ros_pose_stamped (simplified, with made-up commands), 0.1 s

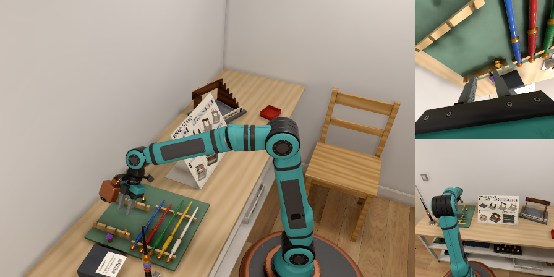R 720 326 862, 9 46 -88, -98 20 0, 36. Camera -17 1121 2004, 34 -72 -60, -90 -44 2
pose: {position: {x: 0.7200, y: 0.3259, z: 0.8625}, orientation: {x: -0.615, y: 0.751, z: 0.153, w: 0.186}}
gripper: {position: 0.0361}

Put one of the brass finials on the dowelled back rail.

pose: {position: {x: 0.7075, y: 0.3300, z: 0.8620}, orientation: {x: -0.661, y: 0.713, z: 0.162, w: 0.172}}
